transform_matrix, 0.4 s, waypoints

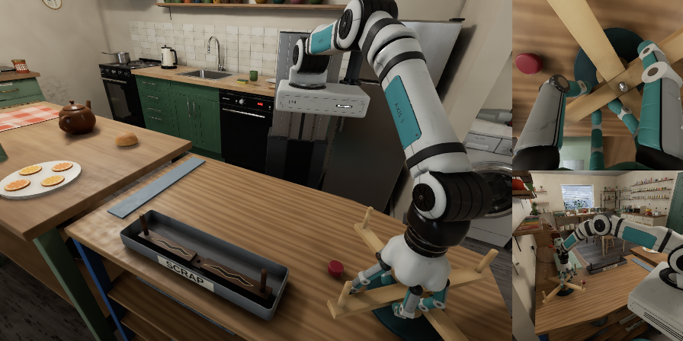R 723 196 65, -3 7 -100, 92 38 0, 38, tips 0 -30 145, 91 -29 144, 16 20 145, -17 20 145, -90 -30 145. Camera 1040 -64 510, -85 -10 -52, -15 99 4
matrix: -0.383 0.923 -0.032 0.723 0.921 0.384 0.069 0.196 0.076 -0.002 -0.997 0.065; gripper: 0.038; thumb: 0.000 -0.030 0.145; index: 0.091 -0.029 0.144; middle: 0.016 0.020 0.145; ring: -0.017 0.020 0.145; little: -0.090 -0.030 0.145

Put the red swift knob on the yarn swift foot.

matrix: -0.564 0.822 0.084 0.694 0.826 0.560 0.064 0.168 0.006 0.105 -0.994 0.150; gripper: 0.049; thumb: 0.000 -0.033 0.146; index: 0.113 -0.036 0.129; middle: 0.019 0.026 0.146; ring: -0.019 0.026 0.146; little: -0.112 -0.036 0.129
